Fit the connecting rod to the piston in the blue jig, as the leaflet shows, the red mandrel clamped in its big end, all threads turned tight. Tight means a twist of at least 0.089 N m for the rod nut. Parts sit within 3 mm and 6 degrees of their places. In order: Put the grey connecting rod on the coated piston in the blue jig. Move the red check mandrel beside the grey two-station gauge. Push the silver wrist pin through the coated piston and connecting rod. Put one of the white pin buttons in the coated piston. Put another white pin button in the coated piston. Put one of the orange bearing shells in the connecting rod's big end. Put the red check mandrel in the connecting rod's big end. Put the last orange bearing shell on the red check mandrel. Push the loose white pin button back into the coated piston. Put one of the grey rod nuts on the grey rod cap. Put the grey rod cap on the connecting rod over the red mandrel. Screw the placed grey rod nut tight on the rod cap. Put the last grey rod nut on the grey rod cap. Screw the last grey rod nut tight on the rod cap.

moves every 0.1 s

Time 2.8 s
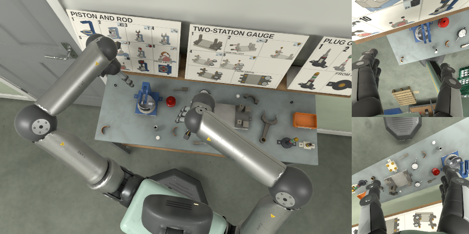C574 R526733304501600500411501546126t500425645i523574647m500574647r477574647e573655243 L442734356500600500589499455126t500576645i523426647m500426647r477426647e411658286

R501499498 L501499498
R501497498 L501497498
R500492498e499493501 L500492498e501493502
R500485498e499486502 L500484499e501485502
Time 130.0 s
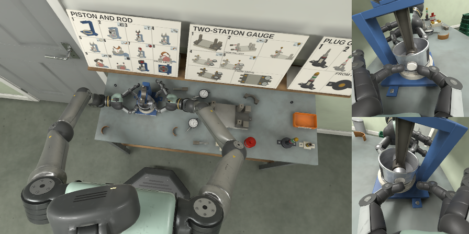C574 R476817358412540528516470594022t500479629i523602629m500519631r477602629e563746276 L454816357599517502497529404023t500521629i523403634m500481631r477403634e384749298

Li500492494
Rt500499500 L499499498r500496496
L496499499r500498498
L493498500i500499499
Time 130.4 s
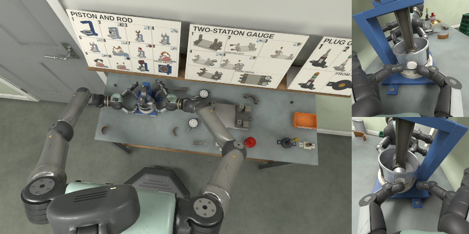C574 R476817358412540528516470594022t500479629i523602629m500519631r477602629e563746276 L453816357599517502497529404022t500521629i523398629m500481631r477400631e384748298

L493497505
L496496510r500496496
L502496508
L506497502
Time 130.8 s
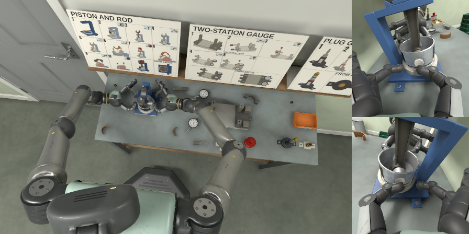C574 R476817359412540528516470594023t500479629i523602629m500519631r477602629e563746276 L451816360599517502497529404022t500521629i523398629m500481631r477400631e387746301

R499499499 L507498499r500498498
R498499499 L506498498
R497499499t500500501 L505499498
R496499499t500500501 L504498498
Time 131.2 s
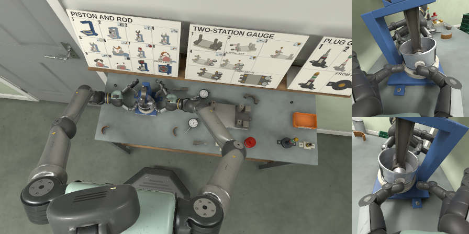C574 R476817358413540528516470594022t500479628i523602629m500519631r477602629e563746276 L453816360599517502497529404022t500520628i523397629m500481631r477401632e388746302

L504498498
R496498499
R496498499500501500500 L504498499500501500500t500501502
R497498498500503500500 L504498500500502500500
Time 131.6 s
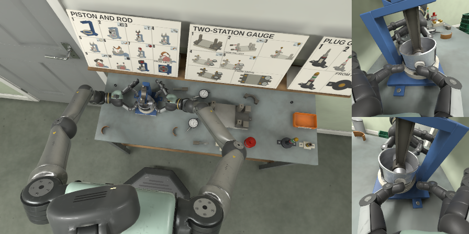C574 R475817358413540528517471594021t500480628i523602629m500519631r477602629e563746276 L454816361598517500495528404022t500520628i523397629m500481631r477401632e388746302

R497498498501503501500t500498502 L504498500500503500500
R497499498501503501500 L504498499500503500500
R497499498500503500500 L504498500501503500500t500502503
R497499497500503500500t500497503
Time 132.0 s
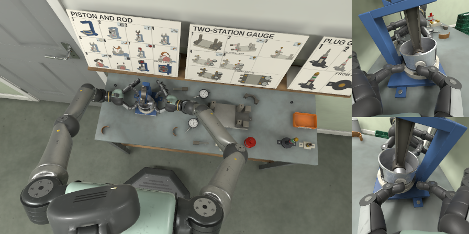C574 R476817358414540532521470593021t500481628i523602629m500519631r477602629e564748273 L454816361598517496491529405022t500520628i523397629m500481631r477401632e391744304

L502498499500501500500
R497498498
R503498498t500497503 L497498498
R509497497 L491497499
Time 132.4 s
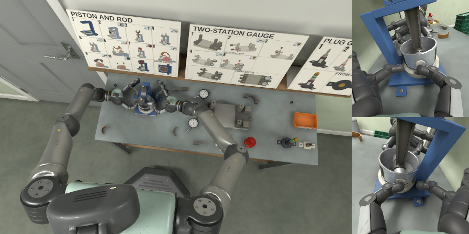C574 R476817357414540533522470593023t500479630i523602629m500519631r477603629e565748272 L453816361598517495490529405023t500521630i523397629m500481631r477401632e392744304

R517495495500501500500t500499500 L481496499t500501500
R522492492t500501498 L475495499t500499499
R520491492 L477495499
R515493494 L484495499t500499499
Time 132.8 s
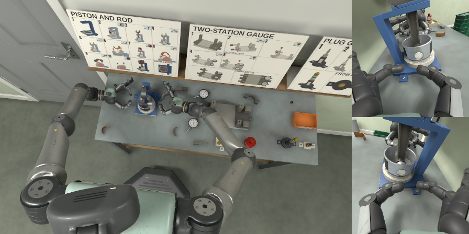C574 R485814355415540534523470593023t500479629i523602629m500519631r477603629e572746268 L444814362598517495491529405023t500521630i523397629m500481631r477401632e388743304

R508496496 L491497498
hold
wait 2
Rt500498502m500502502
Rt500487511m500513511
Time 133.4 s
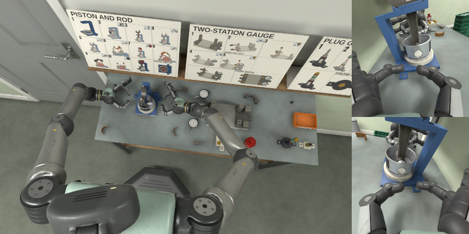C574 R486813354415540534523470593023t500479629i523602629m500519631r477603629e574746267 L442814362598517495490529405022t500521629i523397629m500481631r477401632e386743304

Rt500469518m500533518
Rt500455515m500543514
Rt500456507m500538506
Rt500473500m500526499
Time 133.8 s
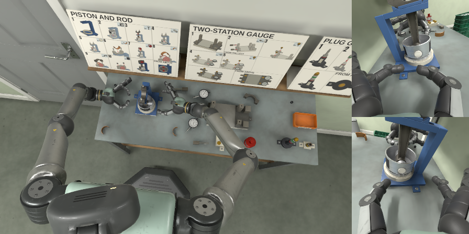C574 R486813354415540534523470593102t500440648i523602629m500560649r477603629e574746267 L442814362598517495490529405022t500521629i523397629m500481631r477401632e386743304

Rt500484497m500514498
hold
hold
hold
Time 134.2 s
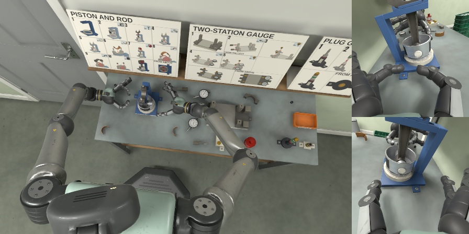C574 R486813354415540534523470593126t500425645i523602629m500573647r477603629e574746267 L442814362598517495490529405022t500521629i523397629m500481631r477401632e386743304

R503499493498500494500t500503500m500497500
R507498486496499487500t500507500m500493500
R511496478494498479500t500510500m500490500e519476504
R514495473492498474500t500511500m500489500e518471508 L500498498
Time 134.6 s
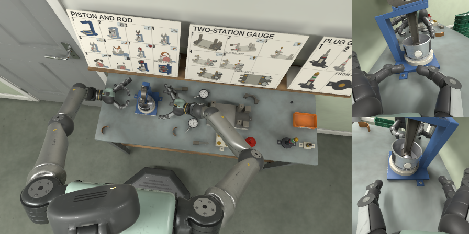C574 R489813349423556530516472595118t500431645i523602629m500567647r477602629e579740267 L442814362598517495490529405022t500521629i523397629m500481631r477401632e386743304

R515495470491498471500t500509500m500489500e511471513
R514497469491497470500t500508500m500489500
R515497469490497469500t500506500m500489500
R515497469489497469500t500506499m500489499
